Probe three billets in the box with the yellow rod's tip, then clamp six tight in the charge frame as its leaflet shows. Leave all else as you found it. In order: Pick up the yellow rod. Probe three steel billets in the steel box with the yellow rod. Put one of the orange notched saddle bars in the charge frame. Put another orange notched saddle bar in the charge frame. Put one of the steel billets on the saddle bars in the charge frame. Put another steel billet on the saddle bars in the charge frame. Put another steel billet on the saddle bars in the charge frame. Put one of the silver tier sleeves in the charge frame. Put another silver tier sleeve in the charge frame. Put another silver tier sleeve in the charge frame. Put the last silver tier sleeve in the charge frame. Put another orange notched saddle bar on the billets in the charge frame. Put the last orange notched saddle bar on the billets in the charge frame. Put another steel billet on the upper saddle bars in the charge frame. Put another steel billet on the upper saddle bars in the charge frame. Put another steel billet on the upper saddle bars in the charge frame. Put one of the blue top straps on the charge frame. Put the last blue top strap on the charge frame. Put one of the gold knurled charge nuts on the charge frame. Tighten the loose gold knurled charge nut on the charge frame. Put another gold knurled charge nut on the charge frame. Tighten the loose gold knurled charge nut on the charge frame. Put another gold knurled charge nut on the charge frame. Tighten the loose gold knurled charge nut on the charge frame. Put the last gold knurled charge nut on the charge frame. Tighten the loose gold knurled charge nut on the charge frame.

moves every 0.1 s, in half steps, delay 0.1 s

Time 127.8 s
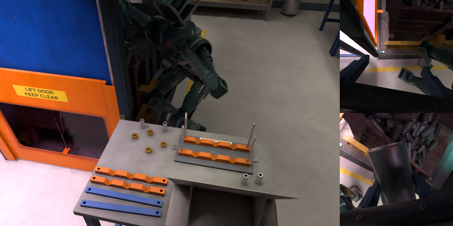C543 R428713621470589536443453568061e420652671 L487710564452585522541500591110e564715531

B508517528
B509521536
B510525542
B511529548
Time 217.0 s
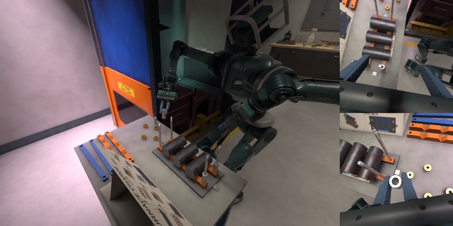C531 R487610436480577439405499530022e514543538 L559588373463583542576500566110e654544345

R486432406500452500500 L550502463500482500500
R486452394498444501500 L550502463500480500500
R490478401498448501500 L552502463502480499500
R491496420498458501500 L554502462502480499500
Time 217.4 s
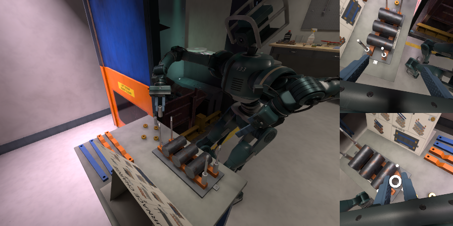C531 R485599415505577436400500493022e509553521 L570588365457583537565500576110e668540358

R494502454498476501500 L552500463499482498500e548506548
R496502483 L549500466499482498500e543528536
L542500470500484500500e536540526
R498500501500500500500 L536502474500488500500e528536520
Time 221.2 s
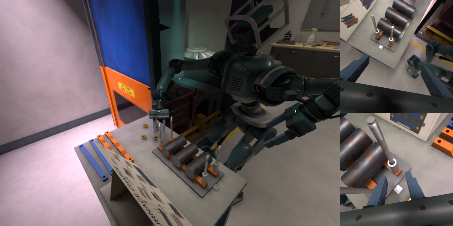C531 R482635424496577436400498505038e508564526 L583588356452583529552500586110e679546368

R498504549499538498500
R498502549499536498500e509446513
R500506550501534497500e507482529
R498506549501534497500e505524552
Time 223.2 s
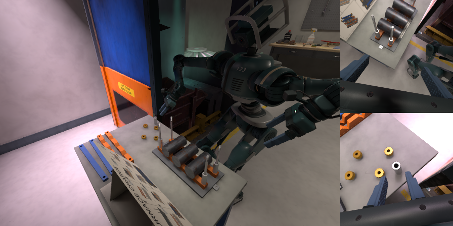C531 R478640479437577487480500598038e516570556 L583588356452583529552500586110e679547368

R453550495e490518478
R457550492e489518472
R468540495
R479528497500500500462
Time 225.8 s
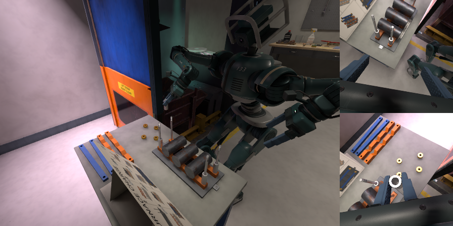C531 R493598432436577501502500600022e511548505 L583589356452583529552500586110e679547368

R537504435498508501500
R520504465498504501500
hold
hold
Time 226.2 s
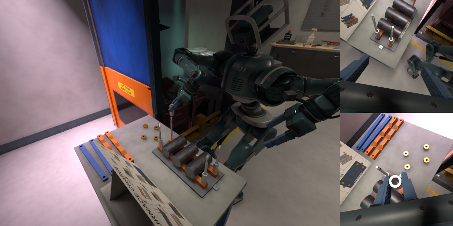C531 R498599423436576504506500600022e514548494 L583589356452583529552500586110e679547368

hold
R497506502
R494512506
R494514506501500497500
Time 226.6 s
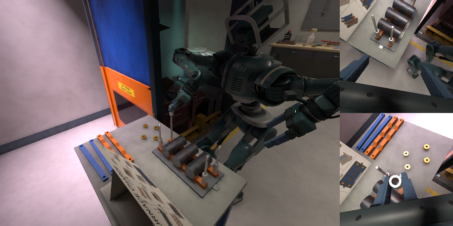C531 R497600424436576504506500600022e514549495 L583589356452583529552500586110e679547368

R499514503
R500516500500500500500
R500516500
R500510500
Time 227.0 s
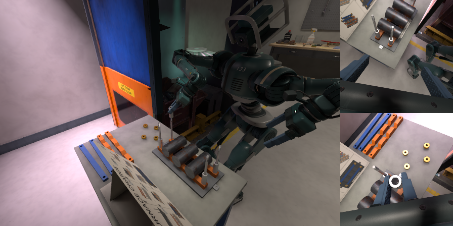C531 R497603424436577504506500600022e513551495 L583589356452583529552500586110e679547368

hold
hold
hold
R500534500
R502570499e497530492
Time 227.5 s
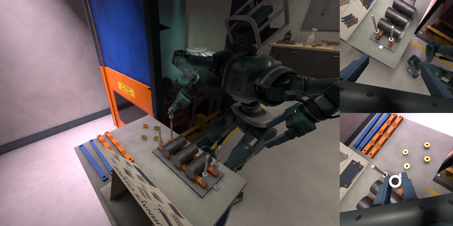C531 R497604424436577504506500600022e513551495 L583589356452583529552500586110e679547368

R501588502
R501584502
R501586502
R501588502
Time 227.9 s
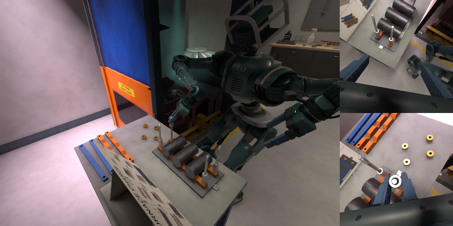C531 R497622424436577503506500600022e513563492 L583589356452583529552500586110e679547368

R501584502e504544488
R501578502e506538487
R501560502
R501542502500500500514
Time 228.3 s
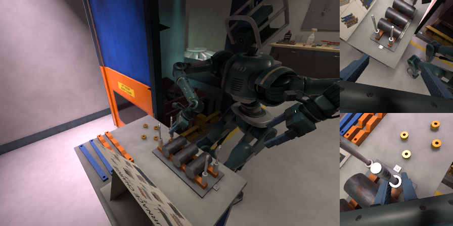C531 R497640424436577504506500600022e514571490 L583589356452583529552500586110e679547368

R501520502
hold
hold
hold
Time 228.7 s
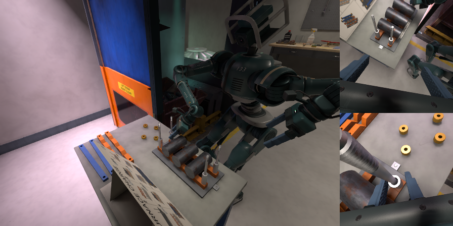C531 R497644424436577504506500600036e514573490 L583589356452583529552500586110e679547368

R500500500
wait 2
R521474499
R541444497
R538420496e498454497
R524410496e500448500
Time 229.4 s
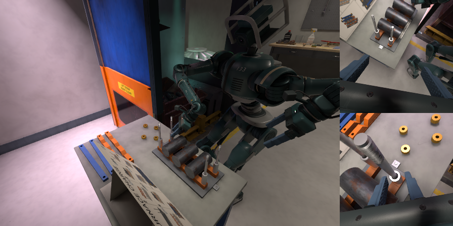C531 R502636424436577503505500600036e514568489 L583589356452583529552500586110e679547368

R511404498e498446508
R503402501e499448513
R498400501e502442513
R497406499
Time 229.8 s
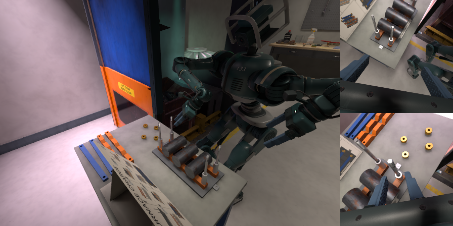C531 R504615424436577503505500600036e514556491 L583589356452583529552500586110e679547368

R499420498
R500440500
R498466501
hold
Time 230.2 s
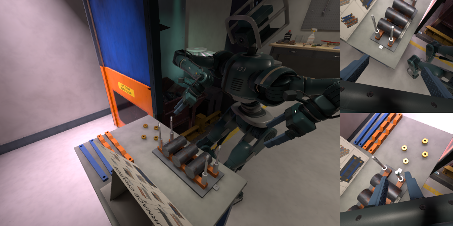C531 R505600424436577504505500600036e514550493 L583589356452583529552500586110e679547368

hold
hold
hold
B500500501
B501499507
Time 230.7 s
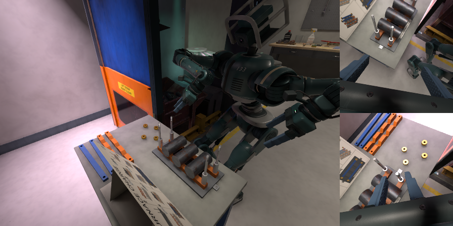C531 R504600424436577504506500600036e514549493 L583589356452583529552500586110e679547368

B504496519
B507493532
B510490545
R500500500 B512488556
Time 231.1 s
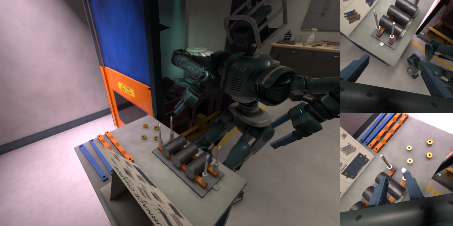C531 R505600416436577498497500600036e509550486 L589589356450583524544500590110e685547375

B514487566
B516486572
B517485575
B517484576
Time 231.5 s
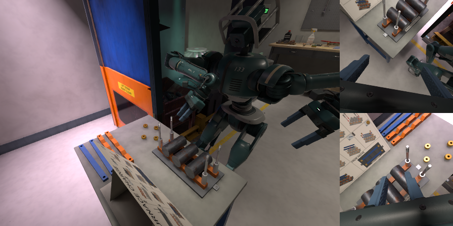C531 R510600399438577485477500597036e500550467 L605589357446583514525500597110e694547396

B517485575
B516486571
B514487564
B511489554
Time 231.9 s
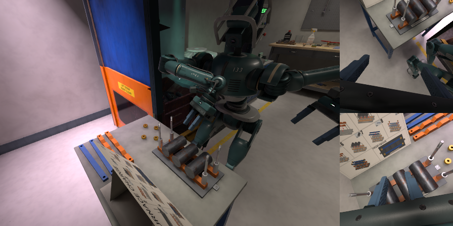C531 R519600382442577472457500590036e494550447 L620589361444583502504500600110e699547418

B509491543
B506494531
B504496518
hold
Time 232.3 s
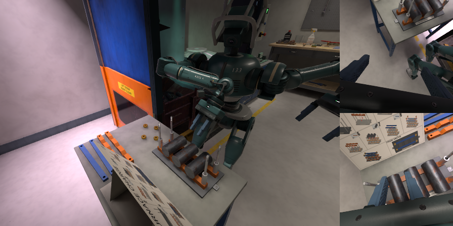C531 R524600375445577467448500585036e493550438 L627589364444583496494500600110e700547429

hold
hold
hold
hold
R459500517499514491500
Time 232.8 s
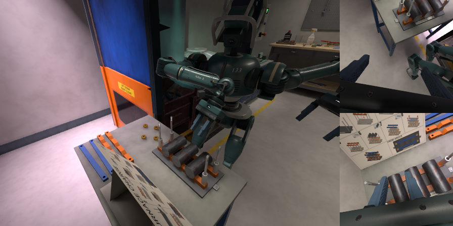C531 R524600376445577467448500585036e493550438 L627589364444583496494500600110e700547429

R418498535497528485500
R392498547496538479500
R385498551497542478500e423508576
R379496553498544475500e429506582
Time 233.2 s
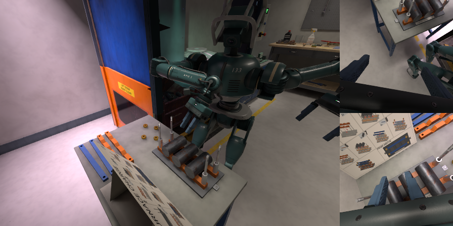C531 R507599383449583476467507594036e478552450 L627589364444583496494500600110e700547429

R381498552496544476500e436512585
R381506552497544478500e445520581
R382516550497542478500e455522577
R386528548497542478500e463526572
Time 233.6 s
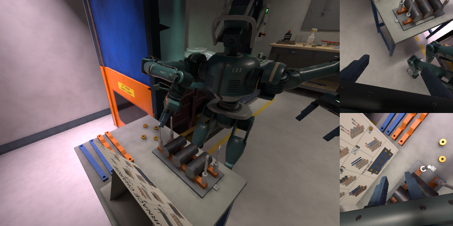C531 R481600394459590489500512599036e466555468 L627588364444583496494500600110e700547429

R390542548497540478500e470530567
R394558546499538479500
R400568544497536481500
R405576541497536481500
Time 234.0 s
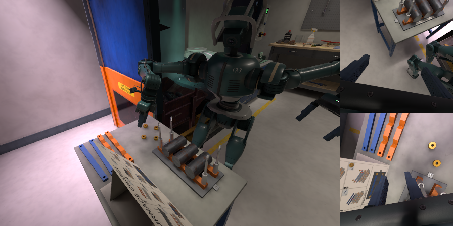C531 R458610403473596497531511594036e461563480 L627588364444583496494500600110e700547429

R408578539496534483500
R409580540496534483500
R408582541498534482500e499534513
R410580537498534482500e502528496
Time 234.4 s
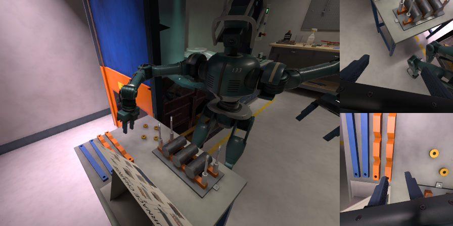C531 R438626411486599500555507583036e460571485 L627588364444583496494500600110e700547429

R413578535496532483500
R427564531496526486500
R446548523498520489500
R472526511499512496500
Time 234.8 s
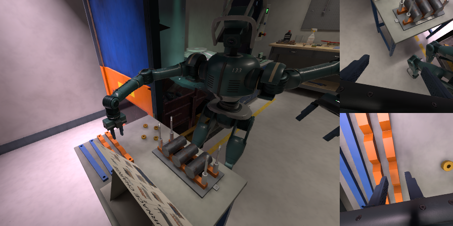C531 R422640418498600500571501570036e461576483 L627589364444583496494500600110e700547429

hold
hold
hold
hold
